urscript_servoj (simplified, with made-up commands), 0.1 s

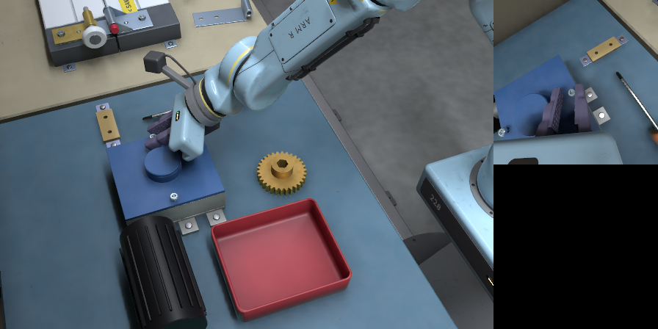R joints 6 33 -21 114 146 24 28, 629 -224 66, 74 -28 -62, -35 -94 0, 20. Torso joints 440. Camera 695 354 698, -22 -58 -78, -94 35 0
servoj([0.1043, 0.5734, -0.3666, 1.9894, 2.5409, 0.4102, 0.4838])
rq_move(185)
set_torso([0.440])

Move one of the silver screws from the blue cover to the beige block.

servoj([0.0978, 0.5742, -0.3702, 1.9907, 2.5466, 0.4103, 0.4819])
rq_move(231)
